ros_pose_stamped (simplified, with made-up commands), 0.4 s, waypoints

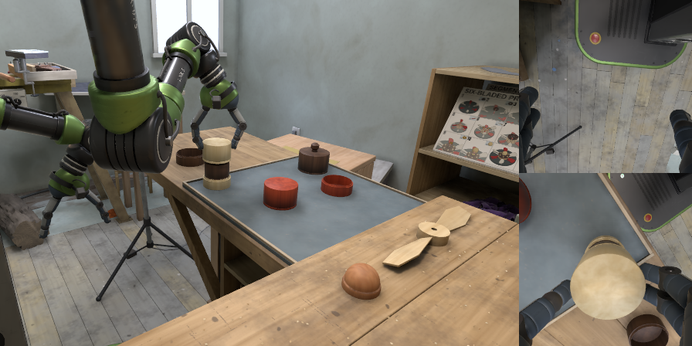R 406 28 922, -2 1 -100, -85 53 2, 62, tips 0 -38 144, 12 41 146, -12 40 147. L 101 222 699, 0 0 -100, -100 0 0, 126, tips 0 75 145, 12 -74 147, -12 -74 147. Base. Camera -68 -714 1196, 59 72 -37, 78 -62 4
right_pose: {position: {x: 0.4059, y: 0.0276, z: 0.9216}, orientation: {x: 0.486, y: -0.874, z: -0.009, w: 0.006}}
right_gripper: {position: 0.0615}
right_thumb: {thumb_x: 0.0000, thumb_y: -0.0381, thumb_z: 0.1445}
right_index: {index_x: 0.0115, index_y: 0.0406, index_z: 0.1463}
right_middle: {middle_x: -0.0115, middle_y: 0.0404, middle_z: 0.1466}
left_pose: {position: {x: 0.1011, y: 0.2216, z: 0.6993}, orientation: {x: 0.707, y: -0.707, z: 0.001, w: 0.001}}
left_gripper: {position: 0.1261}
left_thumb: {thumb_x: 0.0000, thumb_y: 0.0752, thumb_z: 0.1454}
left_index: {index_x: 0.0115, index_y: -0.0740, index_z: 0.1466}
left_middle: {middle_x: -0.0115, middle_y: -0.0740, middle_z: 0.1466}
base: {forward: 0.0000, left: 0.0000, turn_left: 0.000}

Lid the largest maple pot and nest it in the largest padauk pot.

right_pose: {position: {x: 0.4058, y: 0.0276, z: 0.9135}, orientation: {x: 0.486, y: -0.874, z: -0.006, w: 0.004}}
right_gripper: {position: 0.0465}
right_thumb: {thumb_x: 0.0000, thumb_y: -0.0053, thumb_z: 0.1346}
right_index: {index_x: 0.0115, index_y: 0.0112, index_z: 0.1403}
right_middle: {middle_x: -0.0115, middle_y: 0.0105, middle_z: 0.1396}
left_pose: {position: {x: 0.1011, y: 0.2215, z: 0.6994}, orientation: {x: 0.707, y: -0.707, z: 0.001, w: 0.001}}
left_index: {index_x: 0.0115, index_y: -0.0741, index_z: 0.1465}
left_middle: {middle_x: -0.0115, middle_y: -0.0741, middle_z: 0.1465}
base: {forward: -0.0001, left: 0.0000, turn_left: 0.000}
